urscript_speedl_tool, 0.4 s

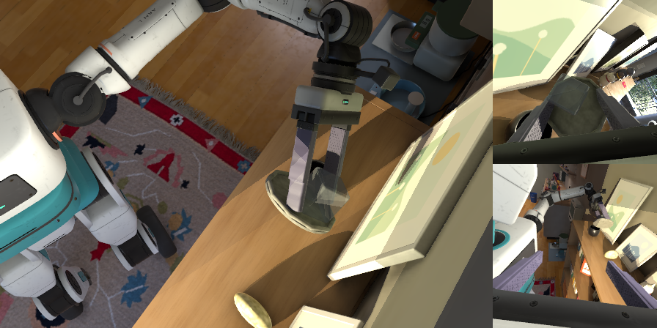R -424 670 62, 70 43 57, 65 -5 -76, 128. L 70 775 244, -18 52 -84, -56 -76 -35, 86. Camera 2017, -4 93 36, 100 4 0

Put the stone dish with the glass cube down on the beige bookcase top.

speedl(in_tool([0.000, 0.000, 0.000, 0.00, 0.00, 0.00]), a=5) # right
rq_move(0) # right
speedl(in_tool([-0.025, 0.009, 0.036, 0.56, -0.09, 0.30]), a=5) # left
rq_move(61) # left
